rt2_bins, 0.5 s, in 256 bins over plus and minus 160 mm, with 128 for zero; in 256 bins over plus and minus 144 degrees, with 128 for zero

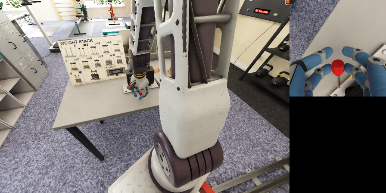R 663 -141 865, 8 -4 -100, 97 25 7, 16, tips 18 -16 147, 18 16 146, -18 18 148, -18 -18 148. Base. Head -41 46. Camera 292 138 1329, 53 -45 -72, -65 -76 0

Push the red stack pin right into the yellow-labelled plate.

0 115 108 139 122 129 165 224 128 128 128 128 128 128 128 127 127 128 130 127 128 128 128 128 128
